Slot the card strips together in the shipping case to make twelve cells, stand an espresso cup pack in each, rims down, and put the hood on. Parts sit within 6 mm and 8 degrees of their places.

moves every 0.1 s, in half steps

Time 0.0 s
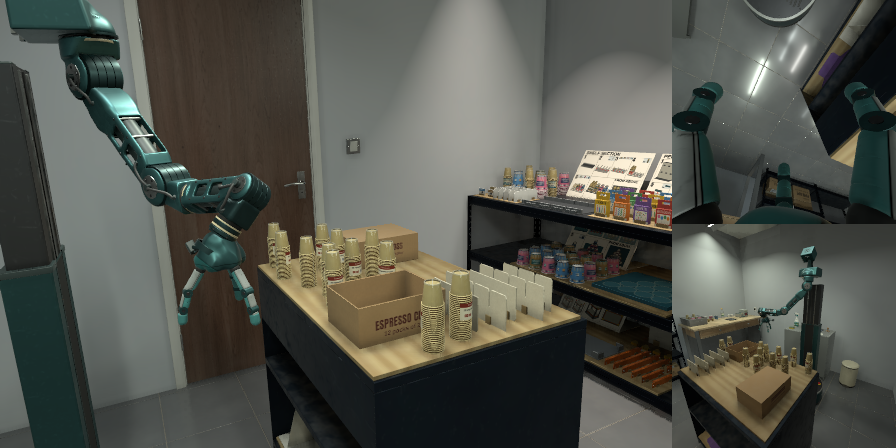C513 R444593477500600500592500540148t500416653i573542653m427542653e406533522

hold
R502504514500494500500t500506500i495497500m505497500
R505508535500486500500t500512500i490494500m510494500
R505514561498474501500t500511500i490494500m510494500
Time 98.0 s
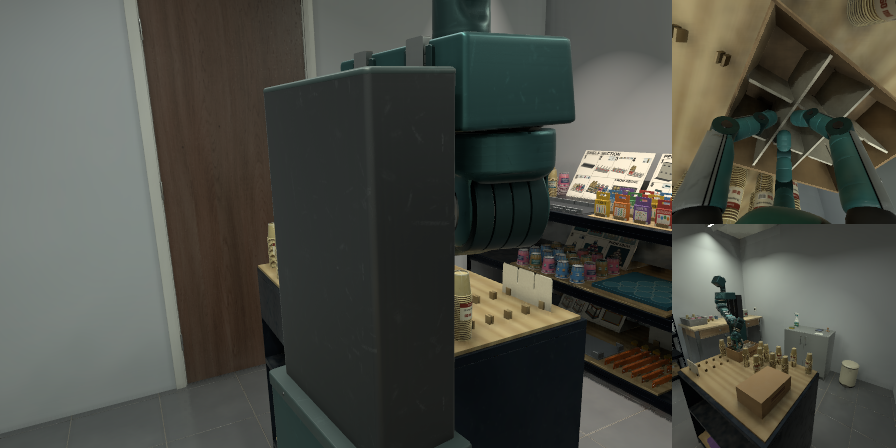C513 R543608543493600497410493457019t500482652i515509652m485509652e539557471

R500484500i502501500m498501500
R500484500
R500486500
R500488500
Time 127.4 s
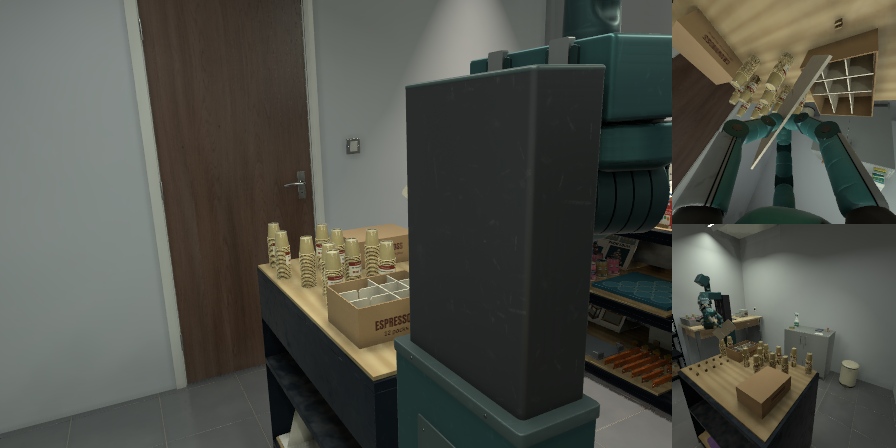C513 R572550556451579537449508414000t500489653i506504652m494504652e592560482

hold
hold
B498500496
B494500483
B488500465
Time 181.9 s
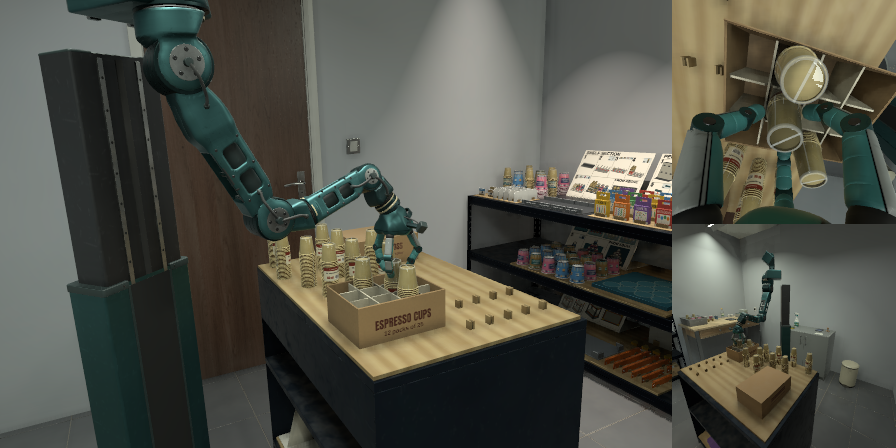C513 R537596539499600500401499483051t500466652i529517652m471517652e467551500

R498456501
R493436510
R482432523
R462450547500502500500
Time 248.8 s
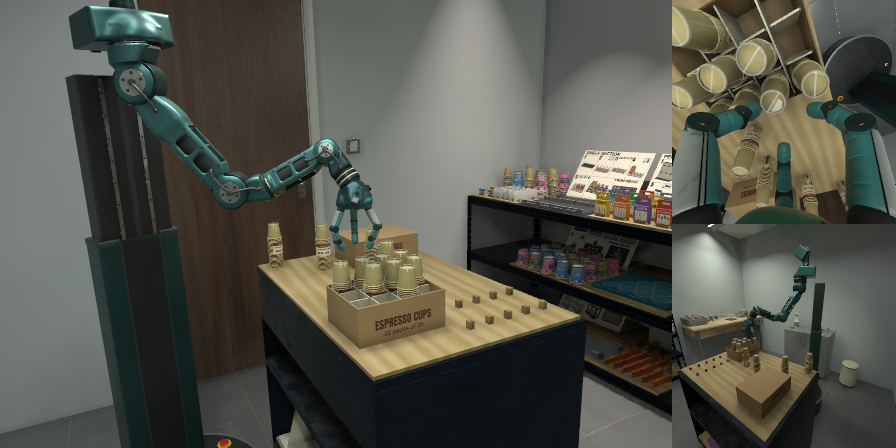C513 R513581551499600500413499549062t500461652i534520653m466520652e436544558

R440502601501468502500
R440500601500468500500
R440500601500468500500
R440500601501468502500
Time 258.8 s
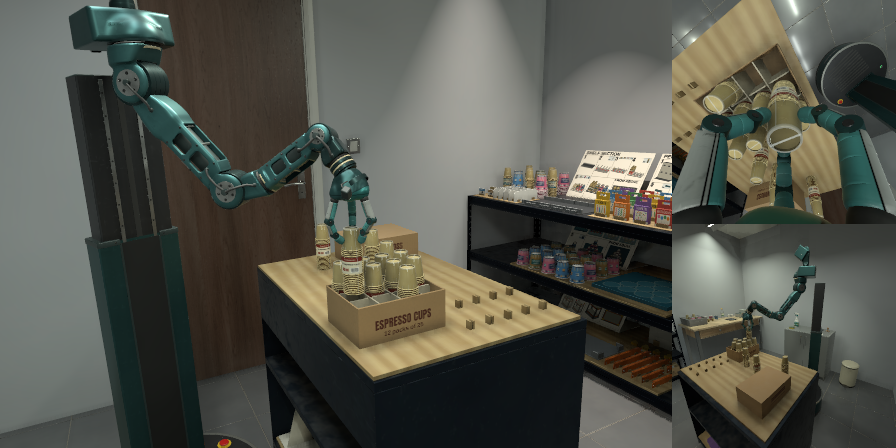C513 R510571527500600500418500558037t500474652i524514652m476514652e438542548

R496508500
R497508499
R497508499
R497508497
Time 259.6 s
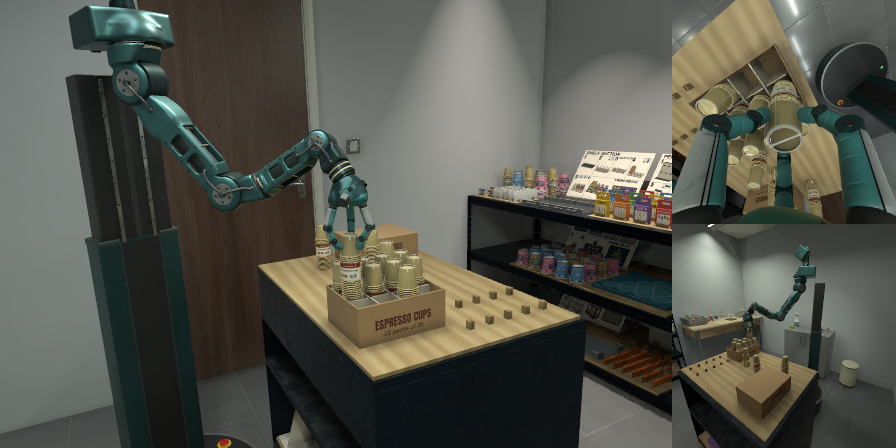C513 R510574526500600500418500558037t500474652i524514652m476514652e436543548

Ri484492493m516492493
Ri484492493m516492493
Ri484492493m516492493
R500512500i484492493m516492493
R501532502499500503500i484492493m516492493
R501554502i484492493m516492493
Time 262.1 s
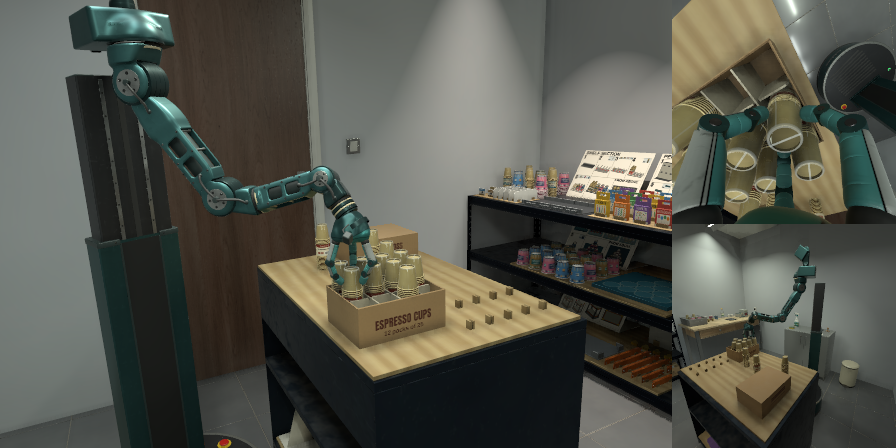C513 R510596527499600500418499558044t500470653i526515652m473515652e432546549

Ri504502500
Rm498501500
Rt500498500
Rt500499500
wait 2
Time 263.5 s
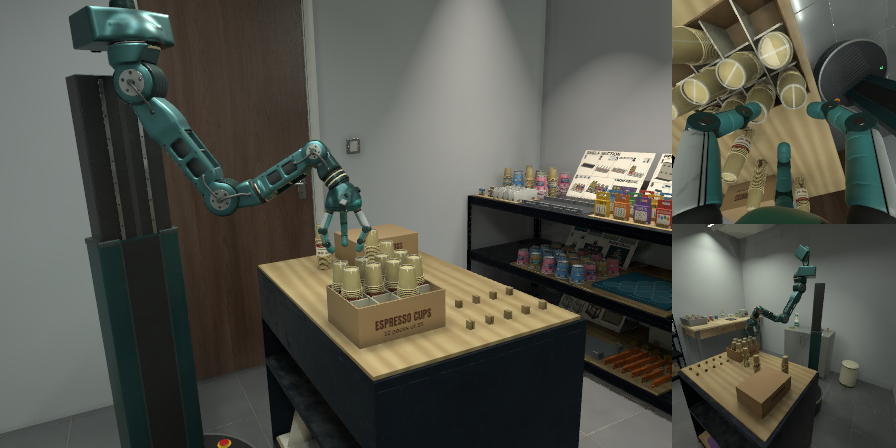C513 R506581550499600500412500548062t500461653i534520652m466520652e430548557

R480500614501482502500
R480502614500482500500
R480500614500482500500
R478500614501482502500
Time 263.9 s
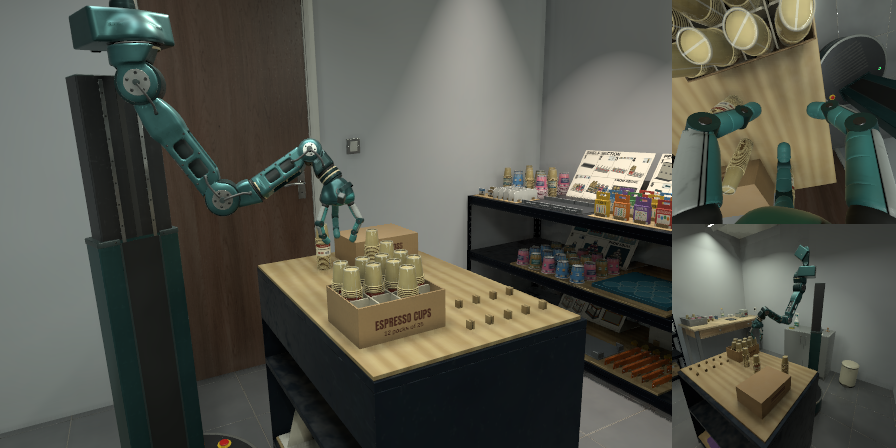C513 R502581573499600499407500536062t500461653i534520652m466520652e427549566

R480500614503484501500
R480500614502484499500
R480500614502482499500
R480500614501482502500
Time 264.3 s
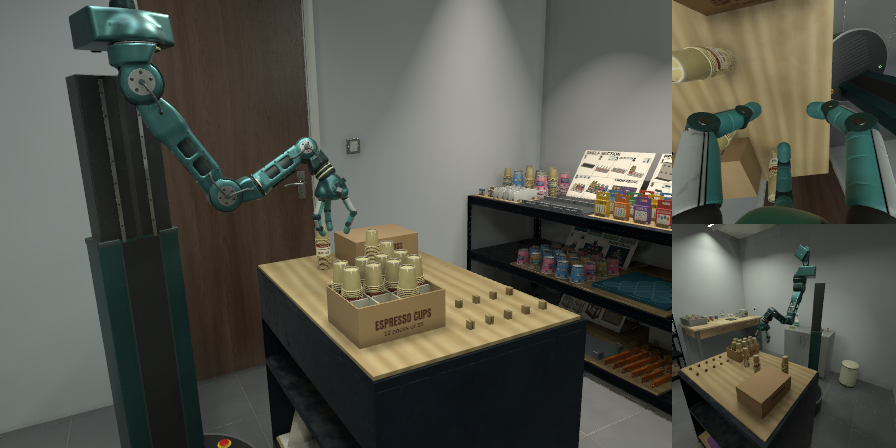C513 R498581597500600499403500524062t500461653i534520652m466520652e425548575

R480500614501482502500
R479500612502484499500
R480498614502482499500
R480498614502482499500
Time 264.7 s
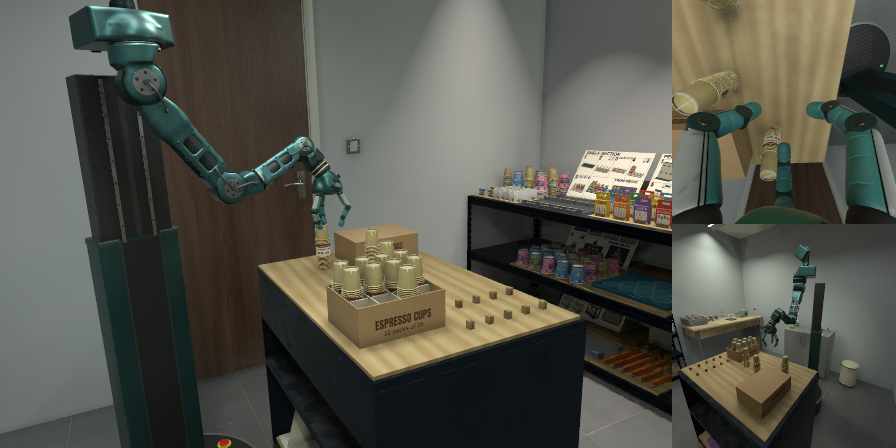C513 R494581621499600499401499512062t500461653i534520652m466520652e426545585

R478498614502482499500
R479500612502484499500
R479500612503484501500
R480500607503484501500
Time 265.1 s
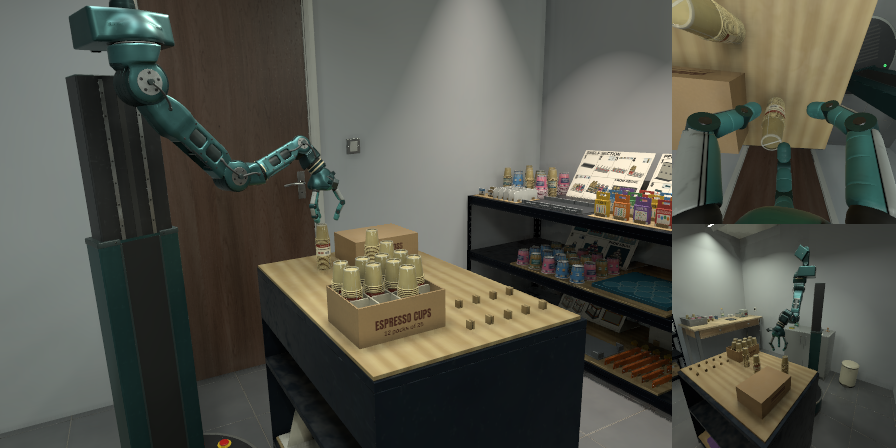C513 R490581644499600500400499500062t500461653i534520652m466520652e426538597

R483500595502486499500
R487502576500488500500
R492508545500492500500
R494514522
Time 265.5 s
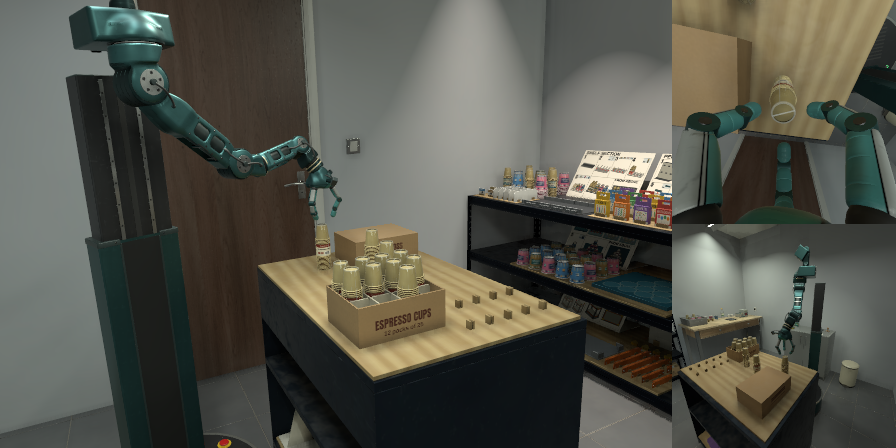C513 R487582658499600499400499493062t500461653i534520652m466520652e427531607

R498514505
hold
hold
hold
hold
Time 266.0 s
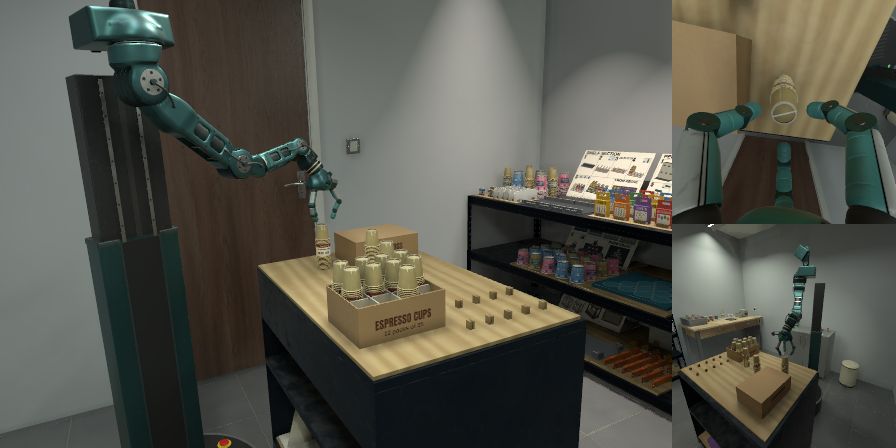C513 R487584658499600500400499493062t500461653i534520652m466520652e427531607

R500518500502498499500t500501500m501500500
R501536497t500505499i495497499m505497499
R501548497t500502500i498499500m502499500
R502548499t500502499i497498499m503498499
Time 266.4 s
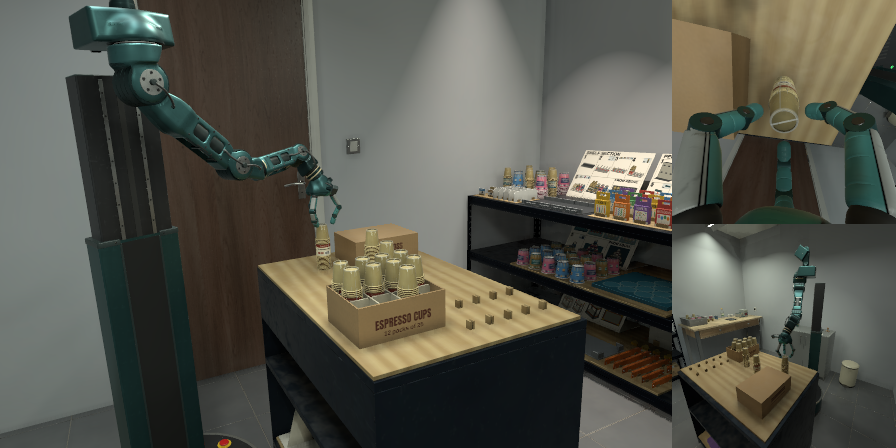C513 R487590658499600500400500492056t500464652i531518652m468518652e427531607

R500542500t500507499i491495498m509495498
R500532500t500502500i498499500m502499500
R500516500t500506499i493496498m507496498
Rt500497501i504502501m496502501
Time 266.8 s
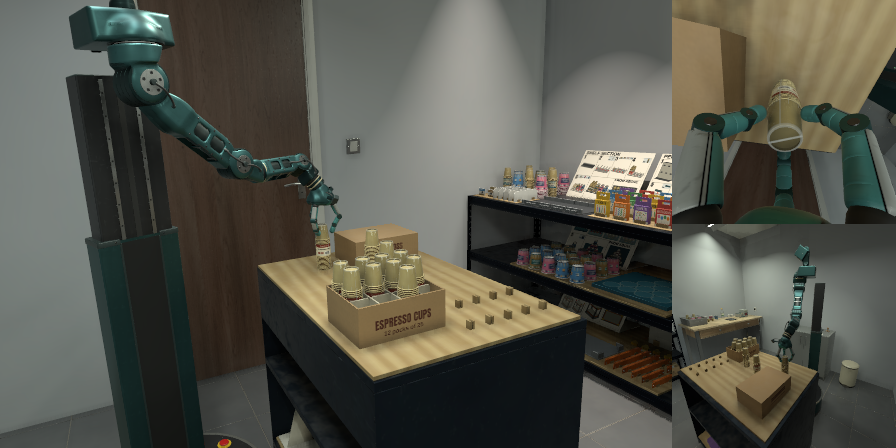C513 R487597658499600500400499492046t500468652i527516651m473516651e427531607

hold
R499500498t500503501i499499502m501499502
Rt500504500i497498501m503499501
Rt500505500
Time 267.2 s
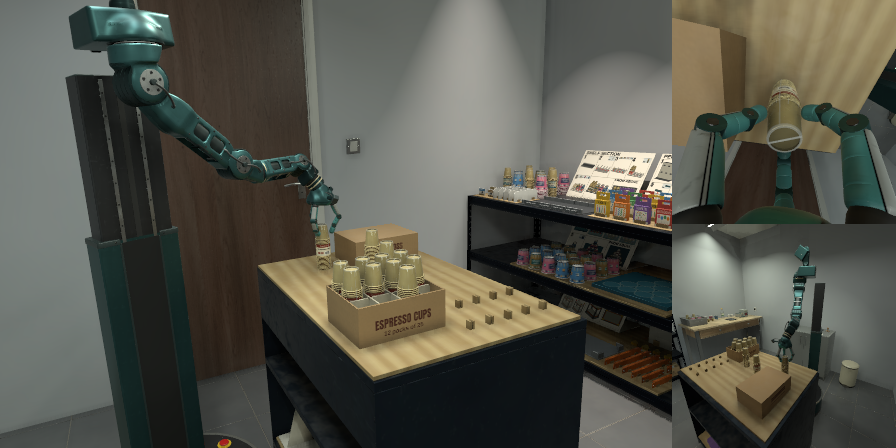C513 R487597658500600501400500492047t500468652i528516652m472516652e427531607

Rt500505500i495497500m504497500
Rm504497500
Rt500505500i498499500m502499500
Rt500504498i494497497m506497497
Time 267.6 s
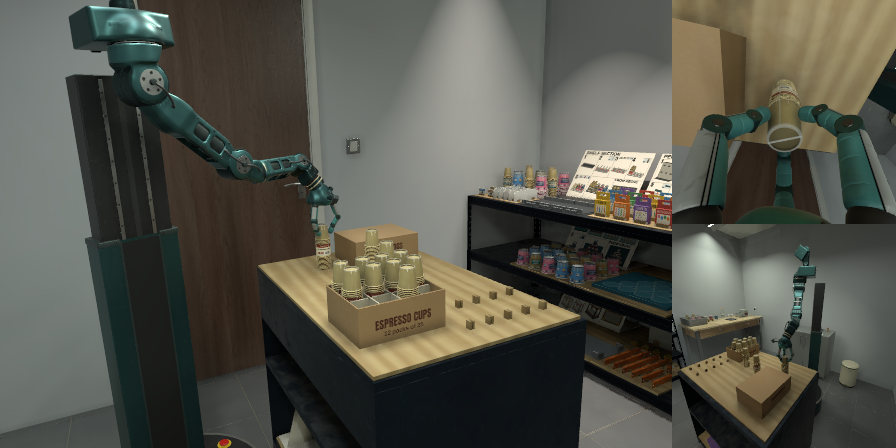C513 R487597658500600501400500492040t500473653i525514653m475515653e427531607

Rt500509496i488493494m512493494
Rt500513494i482490491m518490491
Ri483491493m517491493
hold
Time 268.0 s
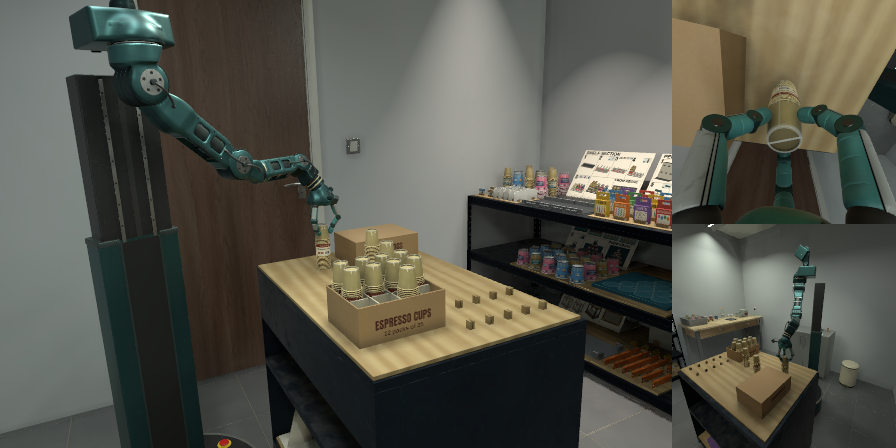C513 R487597658500600500400500492037t500474652i523513652m476514652e427531607

hold
R502484490500502500500
R507468477500506500500
R515458450500512500500
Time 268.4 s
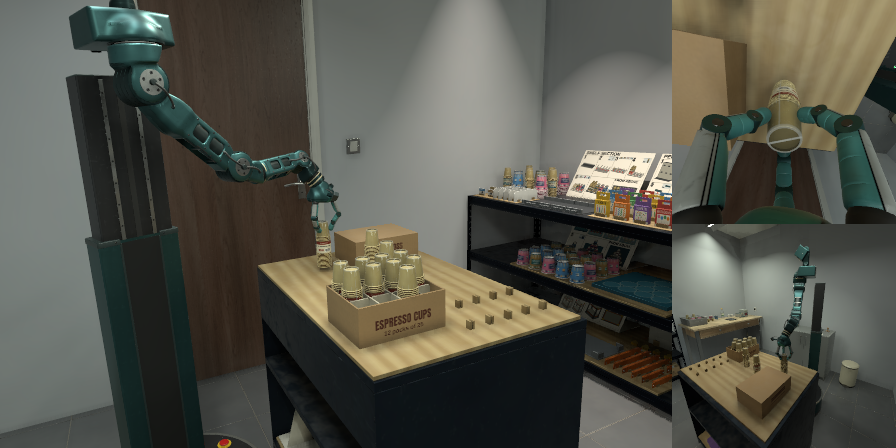C513 R488592655500600501400500494037t500474652i523513652m476514652e427533605

R522454425500516500500
R525450408500520500500
R527448403498520501500
R527448403498520501500
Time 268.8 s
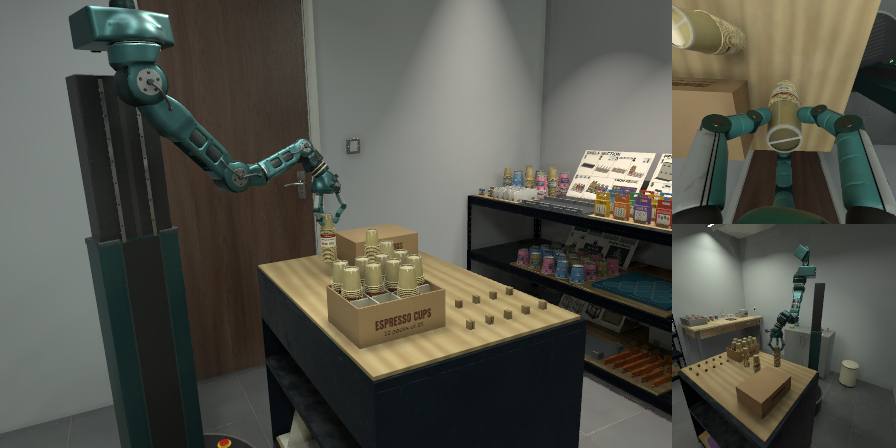C513 R493582636500600501400500508037t500474652i523513652m476514652e427539596

R526448405498522501500
R527448407498522501500
R528448405498520501500
R527448403498520501500
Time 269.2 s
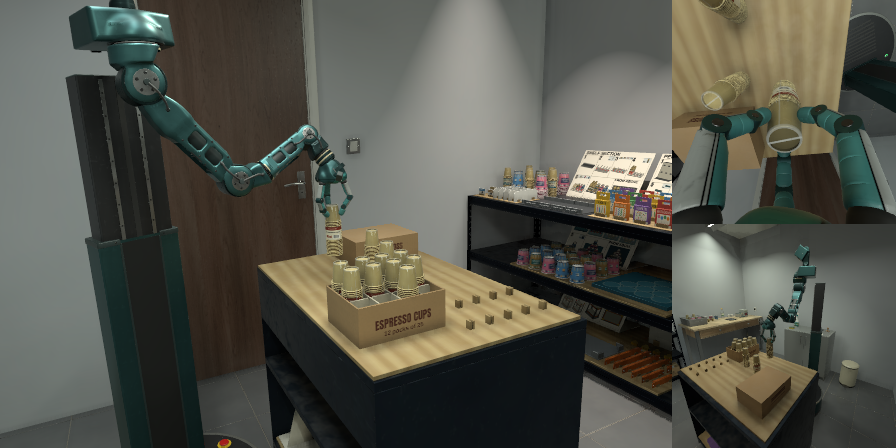C513 R499571617500600501403500523037t500474652i523513652m476514652e430541588

R527448403500522500500
R528448405500522500500
R527448407498520501500
R527450407498520501500
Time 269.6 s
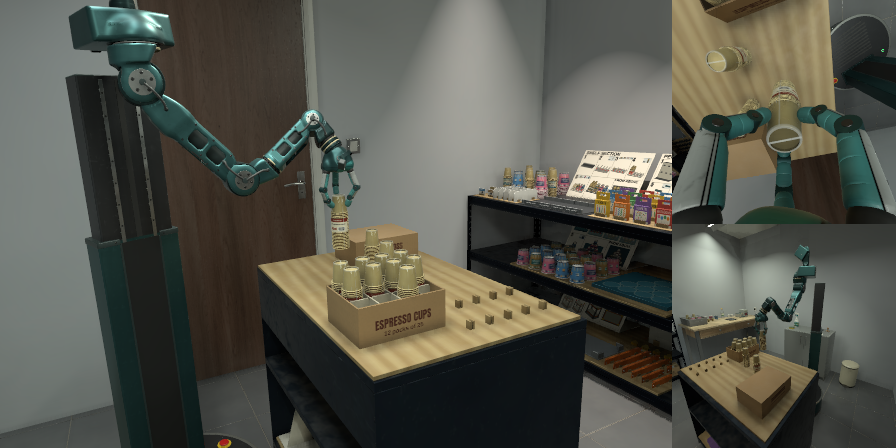C513 R504561597500600501407500538037t500474652i523513652m476514652e436539582

R527450412498520501500
R523458422498518501500
R518464437500514500500
R512474453500510500500
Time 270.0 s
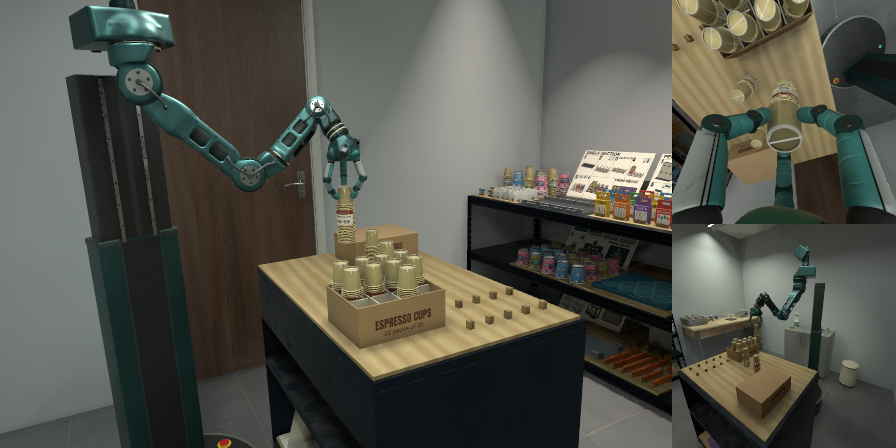C513 R509552582500600501413500549037t500474652i523513652m476514652e443536576

R508480468498506501500
R504492483498504501500
hold
hold
hold
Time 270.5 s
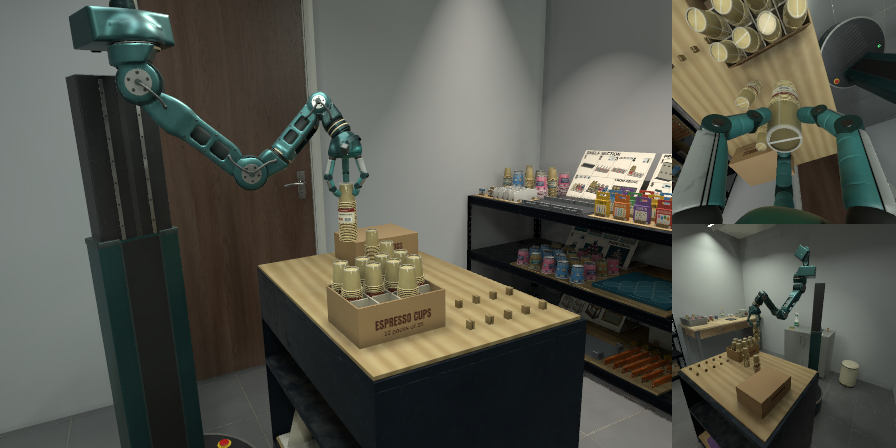C513 R509551579500600500414500551037t500474652i523513652m476514652e445534574

B504500500
B516500500
B532500500
B546500500
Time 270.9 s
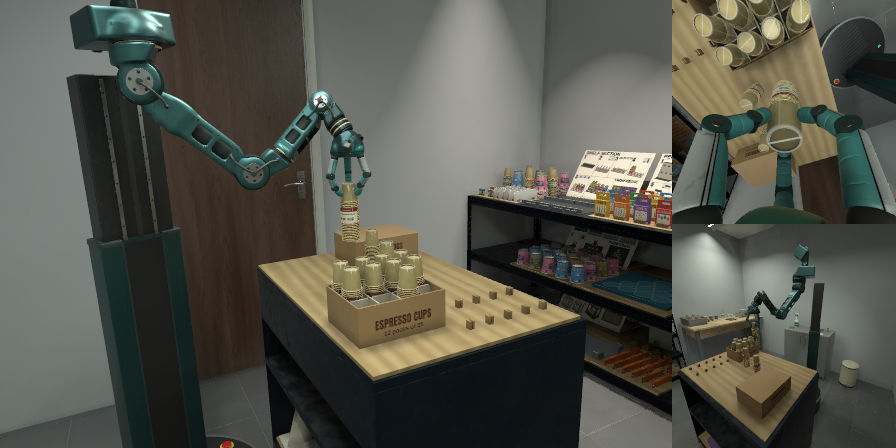C513 R511550577500600500414500551037t500474652i523513652m476514652e449534569

B554500500
B556500499
B551500499
R495496504 B539500500
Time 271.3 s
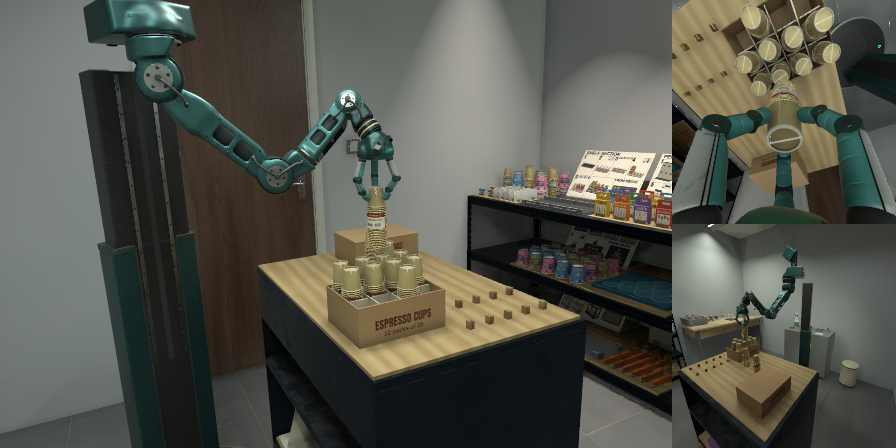C513 R530551557499600501414499551037t500474652i523513652m476514652e464534554

B523500500
B508500497
B500500489
B499500482
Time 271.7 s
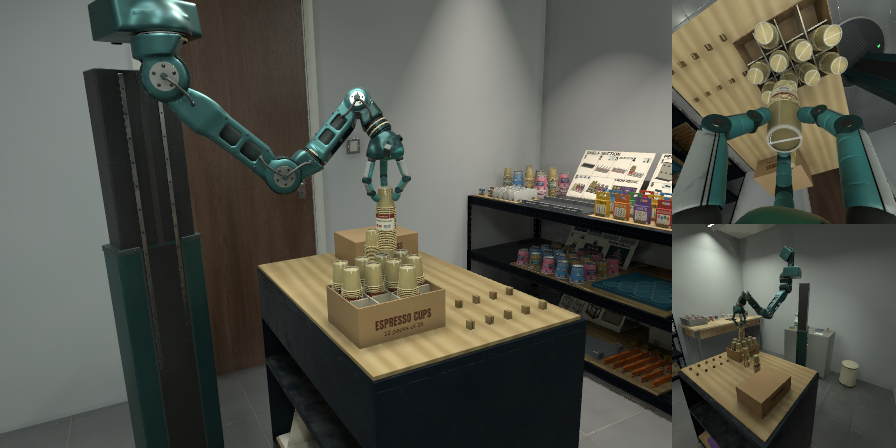C513 R534551553500600500414499552037t500474652i523513652m476514652e469534549

B500500483
hold
hold
hold
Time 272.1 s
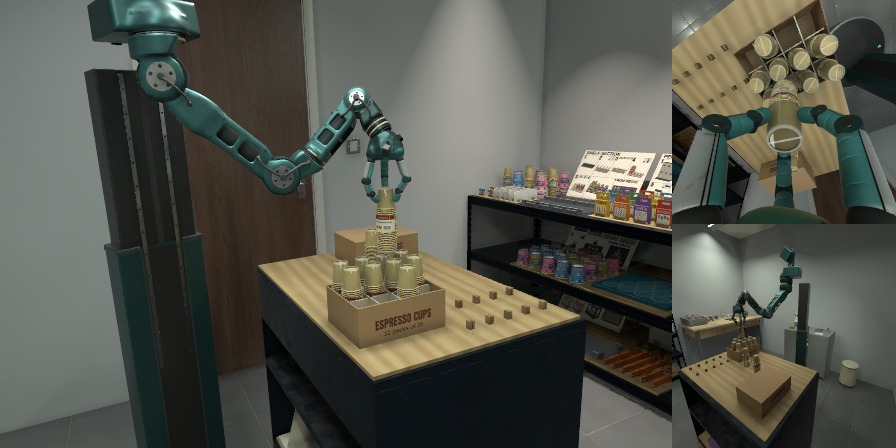C513 R534551548500600500416500554037t500474652i523513652m476514652e469534546

hold
hold
hold
hold
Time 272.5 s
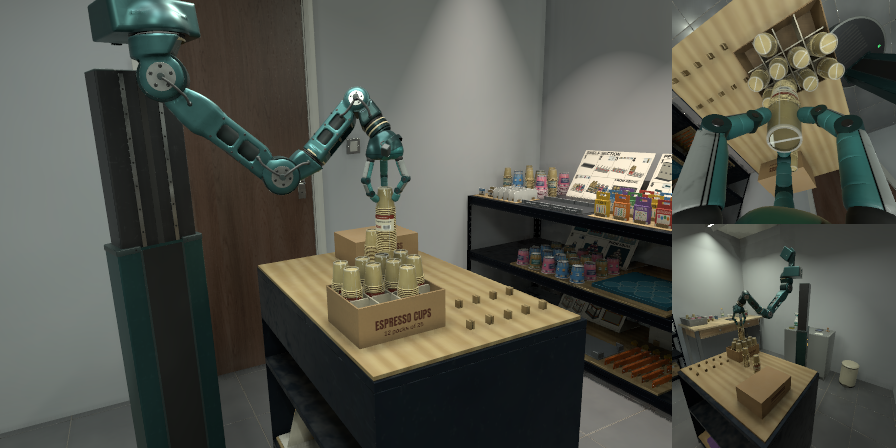C513 R533551549500600500416500554037t500474652i523513652m476514652e469534546

hold
R497500479
R493500459500502500500
R489500431500504500500
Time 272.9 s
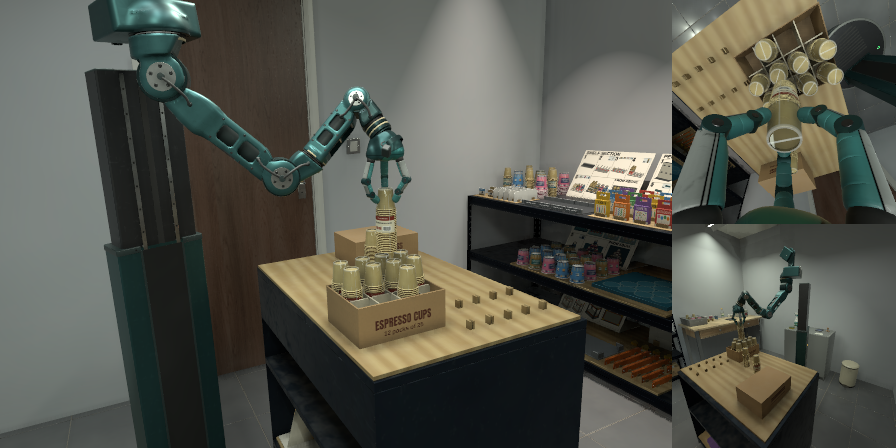C513 R533551545500600500416500555037t500474652i523513652m476514652e468535544

R488500409500504500500
R488504398500504500500
R490514402500506500500
R491538430
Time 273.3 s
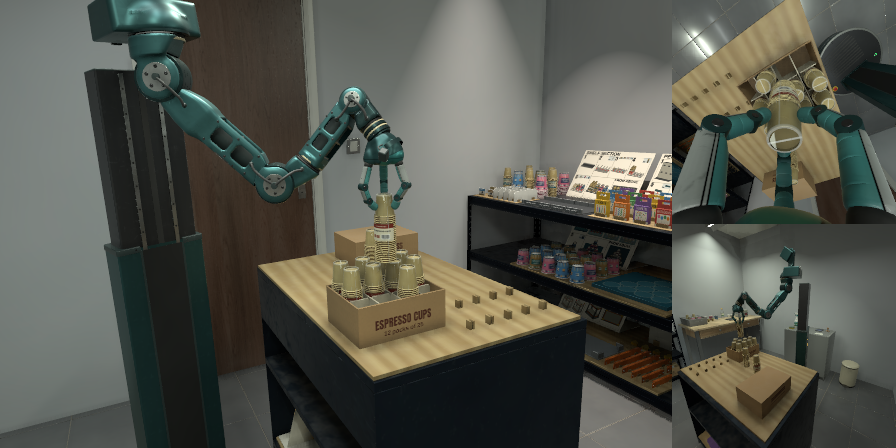C513 R531552525500600500418500557037t500474652i523513652m476514652e467538534

R494562461
R496572486
R498566496
R500550500
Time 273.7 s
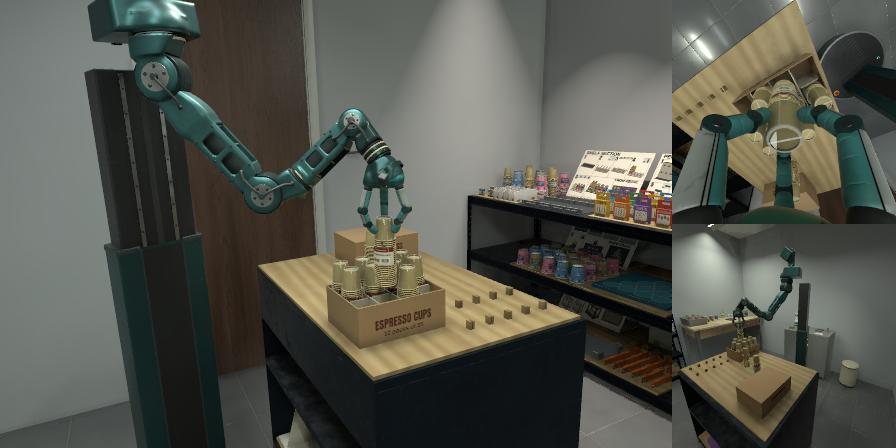C513 R530565520499600500418499558037t500474652i523513652m476514652e460543531

R500536500
R500518500
hold
hold
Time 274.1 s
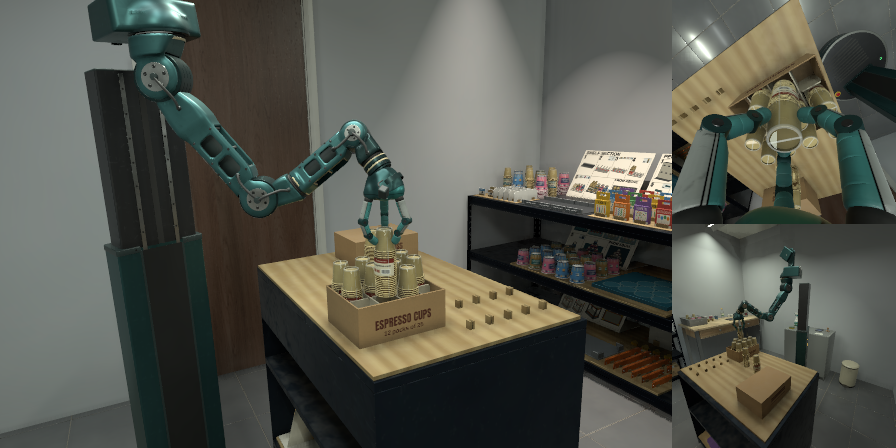C513 R530570520500600500419500558037t500474652i523513652m476514652e458545532

hold
hold
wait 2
R500502500
R500504500
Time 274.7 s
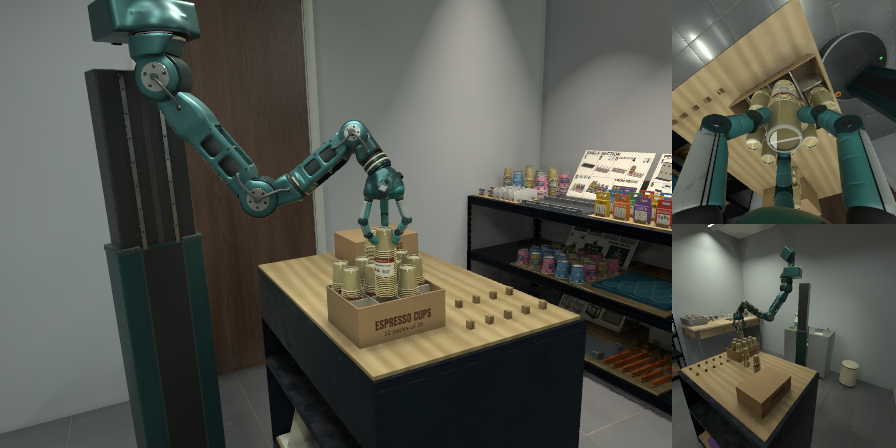C513 R530570520500600500419500558037t500474652i523513652m476514652e458545532

R499506498
R499506498
R499508498
R499508498
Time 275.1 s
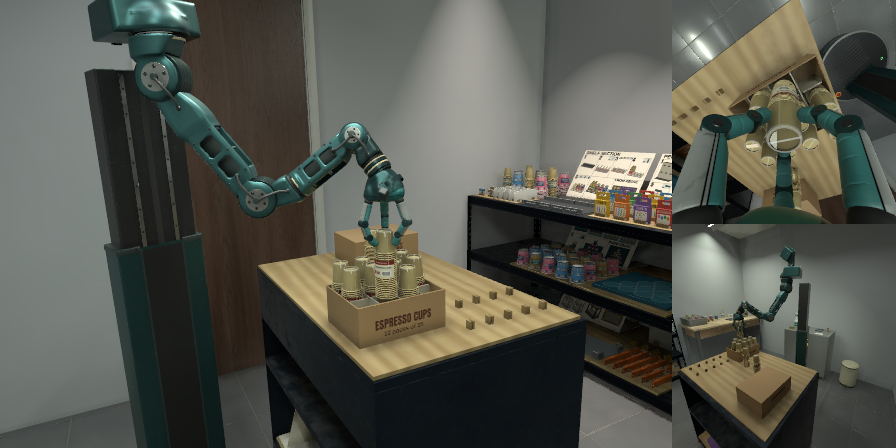C513 R530572520500600500419500558037t500474652i523513652m476514652e457545531

R499508498
R499508498
R501510497
R500510500
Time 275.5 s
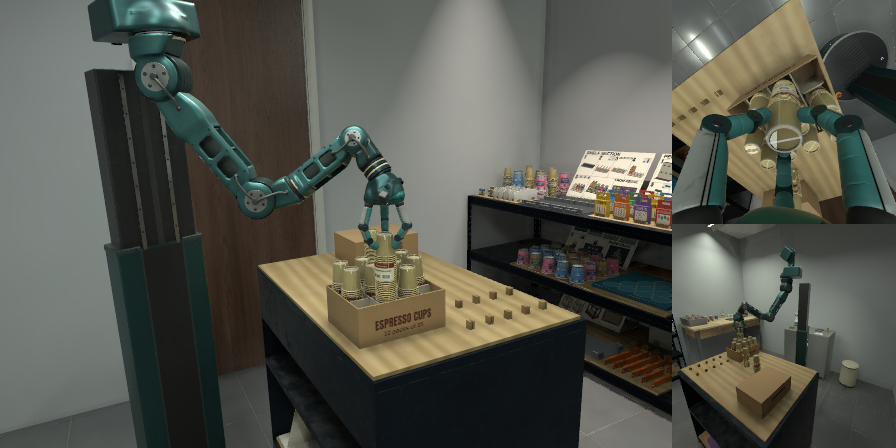C513 R530573519500600500419500558037t500474652i523513652m476514652e457546531

R500508500
hold
hold
R500500500
hold
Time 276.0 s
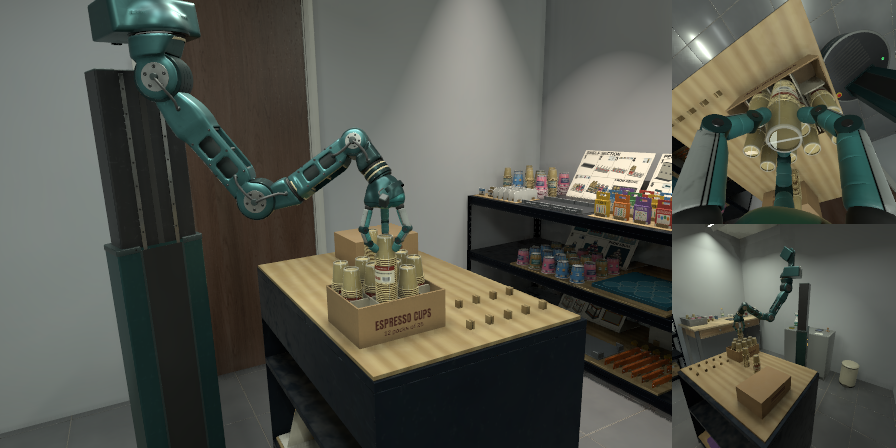C513 R530575519500600500419500558037t500474652i523513652m476514652e456546531

R498512501
R498532501
R498554501
R500570500
